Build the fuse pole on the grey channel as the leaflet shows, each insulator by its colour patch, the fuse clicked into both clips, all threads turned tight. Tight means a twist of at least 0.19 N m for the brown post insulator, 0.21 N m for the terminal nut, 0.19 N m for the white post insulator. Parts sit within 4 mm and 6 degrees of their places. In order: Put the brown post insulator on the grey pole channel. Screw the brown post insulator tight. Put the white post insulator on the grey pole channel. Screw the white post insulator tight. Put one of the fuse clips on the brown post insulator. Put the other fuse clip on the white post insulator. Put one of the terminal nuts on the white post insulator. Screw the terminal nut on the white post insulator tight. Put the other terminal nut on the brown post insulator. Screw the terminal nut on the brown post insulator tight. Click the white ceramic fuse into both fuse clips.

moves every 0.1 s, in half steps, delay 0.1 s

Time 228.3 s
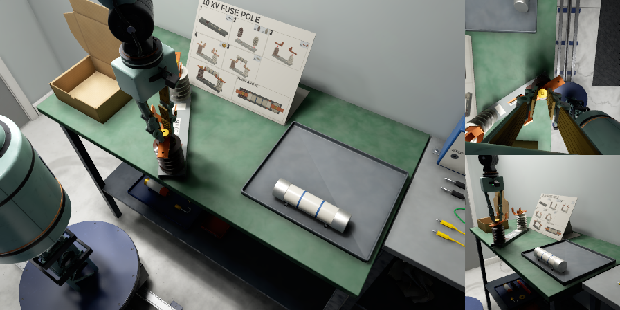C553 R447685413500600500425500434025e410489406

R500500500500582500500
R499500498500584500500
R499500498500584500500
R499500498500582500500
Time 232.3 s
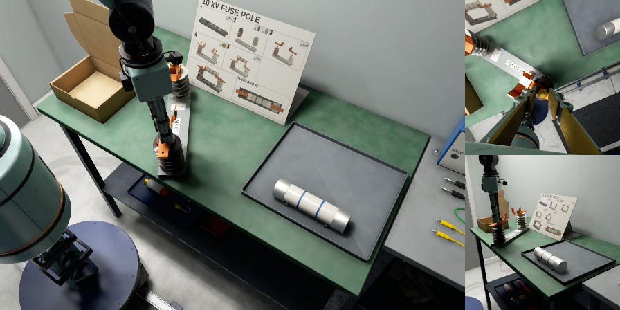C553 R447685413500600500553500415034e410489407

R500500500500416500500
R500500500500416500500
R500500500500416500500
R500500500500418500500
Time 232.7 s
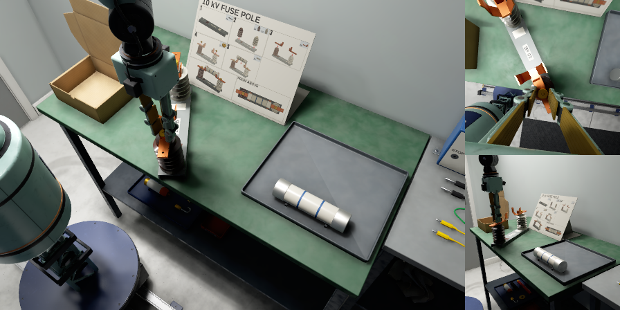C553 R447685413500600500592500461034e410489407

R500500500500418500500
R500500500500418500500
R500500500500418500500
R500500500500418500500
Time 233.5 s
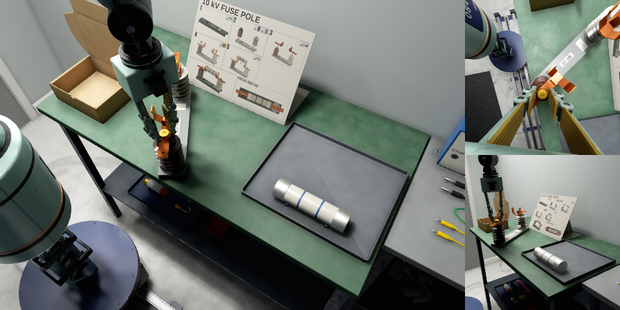C553 R447685414500600500569500572034e410489407

R499500498500418500500
R500500500498418501500
R500500500498416501500
R501500502500416500500
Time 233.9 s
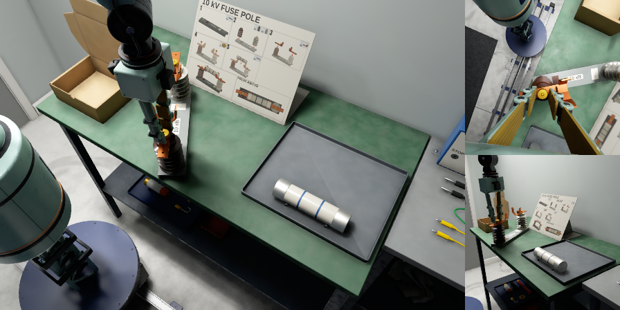C553 R447685413500600500516500599034e410489407

R501500497500418500500
R499500498500418500500
R500500500500418500500
R500500500500418500500
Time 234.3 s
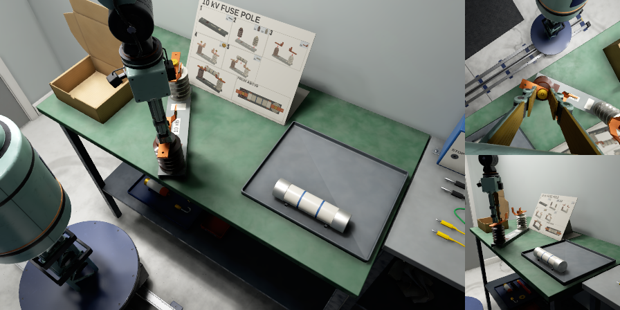C553 R447685413500600500457500590034e410489407

R500500500500418500500
R501500502500416500500
R500500500500418500500
R500500500500418500500
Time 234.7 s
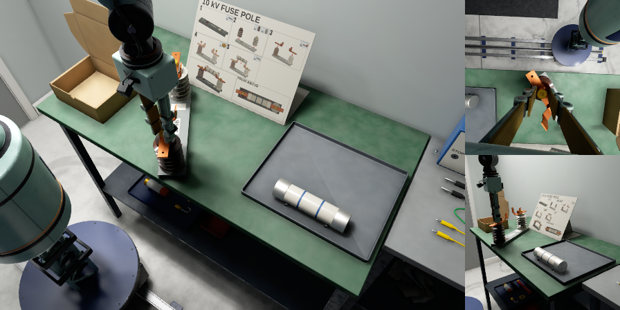C553 R447685413500600500413500550034e410489407

R500500500500418500500
R500500500500416500500
R500500500500416500500
R500500500500418500500
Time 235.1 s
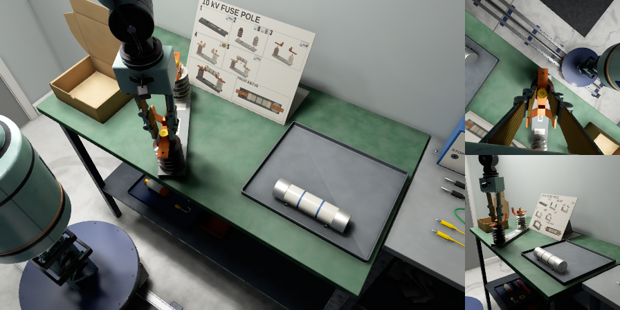C553 R447685413500600500400500492034e410489407

R500500500500418500500
R500500500500418500500
R500500500500418500500
R500500500500418500500
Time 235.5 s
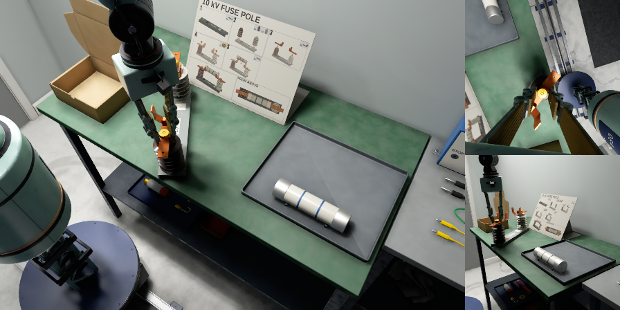C553 R447685413500600500422500437034e410489407

R500500500500418500500
R500500500500438500500
R500500500500470500500
hold
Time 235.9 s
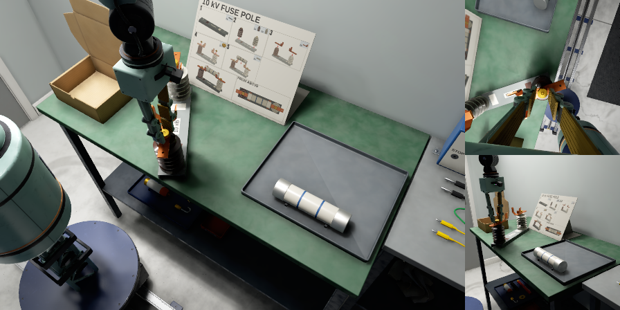C553 R447685413500600500462500407034e410489407

R500500500500500500480
hold
hold
hold
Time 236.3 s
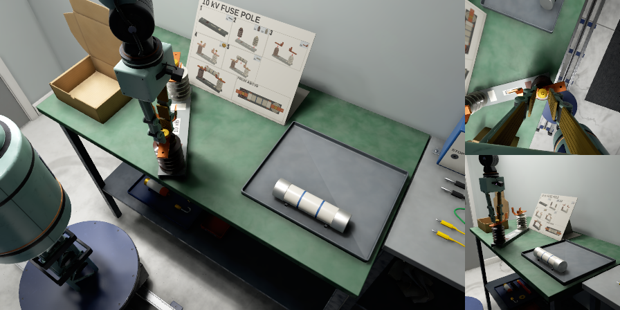C553 R447685413500600500463500407026e410489407

hold
hold
R500500500500534500500
R500500500500568500500
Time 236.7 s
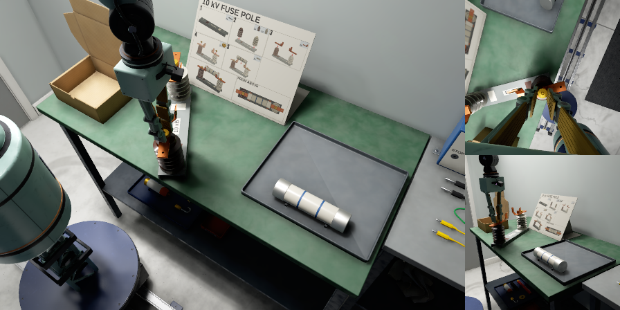C553 R447685413500600500455500411026e410489407

R500500500500582500500
R500500500500582500500
R499500498500584500500
R499500498500584500500
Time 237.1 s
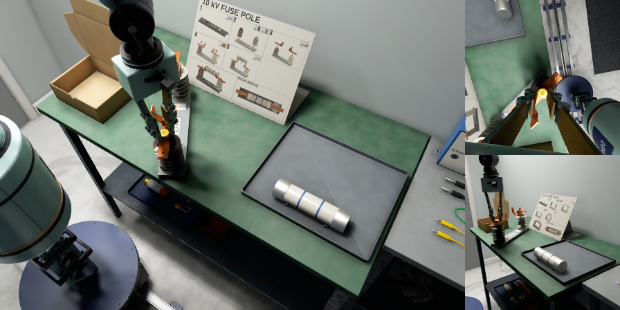C553 R447685414500600500412500452026e410489407

R499500498500582500500
R499500498500582500500
R499500498500582500500
R497500499500582500500
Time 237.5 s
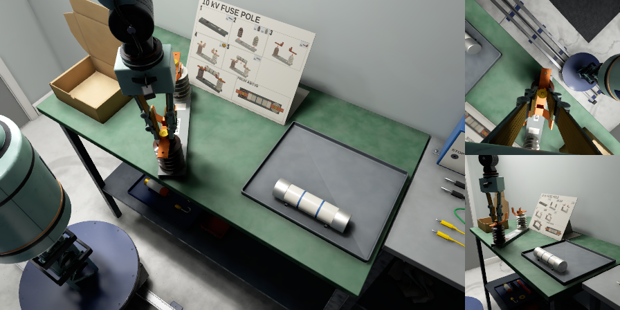C553 R448685413500600500401500510025e410489407

R497500499500582500500
R497500499500584500500
R497500499500584500500
R497500499500582500500
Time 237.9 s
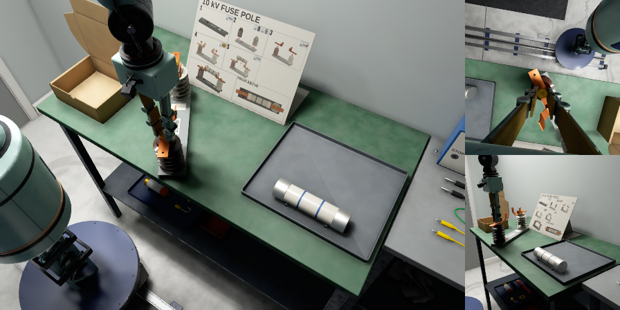C553 R448685413500600500424500565025e410489407

R497500499500582500500
R497500499501582502500
R497500499501582502500
R497500499501582502500
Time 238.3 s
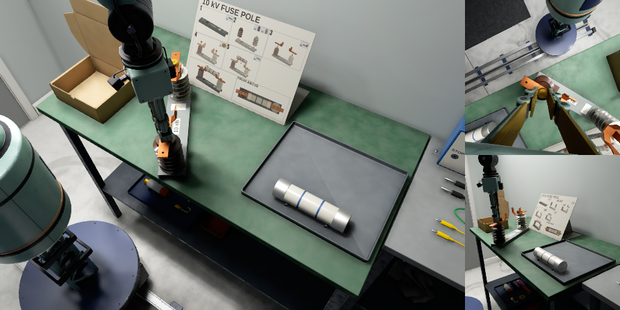C553 R448685413501600500474500596025e410489407

R497500499501584502500
R497500499501584502500
R498500501501582502500
R496500502500582500500
